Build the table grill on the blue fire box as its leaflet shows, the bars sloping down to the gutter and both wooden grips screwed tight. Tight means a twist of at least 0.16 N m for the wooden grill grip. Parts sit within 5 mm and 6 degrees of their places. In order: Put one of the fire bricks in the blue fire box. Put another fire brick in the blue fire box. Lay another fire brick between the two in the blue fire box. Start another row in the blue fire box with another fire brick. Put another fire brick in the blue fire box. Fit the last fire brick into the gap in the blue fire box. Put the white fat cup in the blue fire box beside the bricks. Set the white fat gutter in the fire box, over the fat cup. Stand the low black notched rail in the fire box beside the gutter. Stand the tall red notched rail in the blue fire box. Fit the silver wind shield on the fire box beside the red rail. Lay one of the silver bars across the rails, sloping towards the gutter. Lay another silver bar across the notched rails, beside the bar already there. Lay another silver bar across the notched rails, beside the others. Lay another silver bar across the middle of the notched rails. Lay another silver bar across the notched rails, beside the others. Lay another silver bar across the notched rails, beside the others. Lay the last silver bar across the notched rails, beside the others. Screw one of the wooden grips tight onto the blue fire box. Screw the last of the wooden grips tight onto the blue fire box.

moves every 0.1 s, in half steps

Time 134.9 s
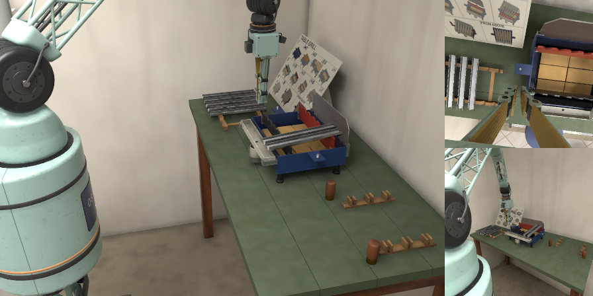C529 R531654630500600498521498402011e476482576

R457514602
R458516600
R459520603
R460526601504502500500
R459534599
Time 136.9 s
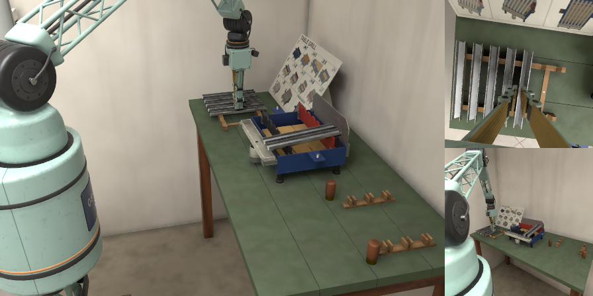C529 R512682675499600500520500402011e466514606

R500516500
hold
hold
hold
R500502500500500500489
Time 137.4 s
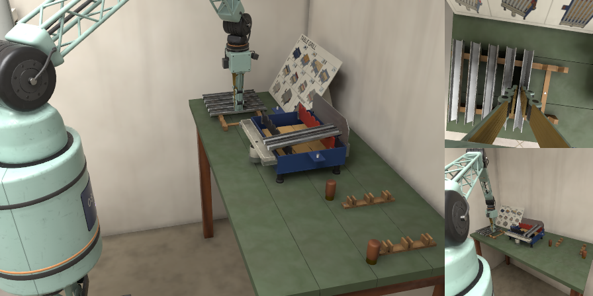C529 R512684676500600500520500402011e466515607

hold
hold
hold
hold
hold
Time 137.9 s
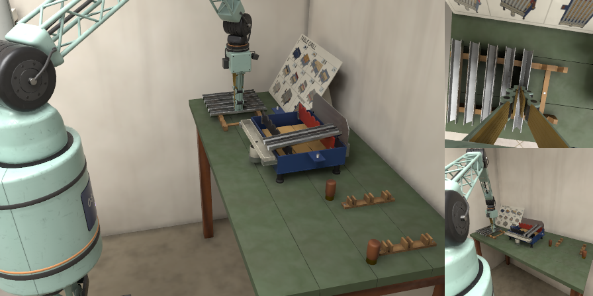C529 R512684675500600500520500402005e466515607

R499498502
R499484502
R499466502
R503442495
R509426484
